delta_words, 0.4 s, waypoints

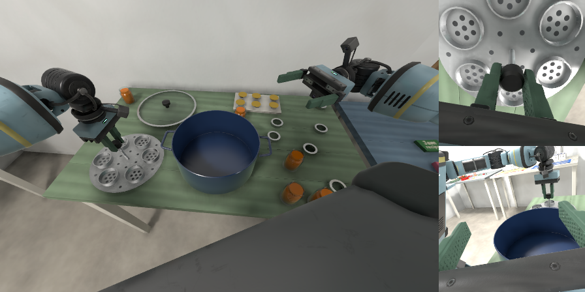R 195 223 360, -94 0 -34, -34 0 94, 110. L -342 404 329, -1 100 0, -15 0 -99, 27. Base. Camera 497, 0 78 62, 100 0 0

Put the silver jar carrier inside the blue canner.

R right 0 L right 17 up 155 cw 3 close 12
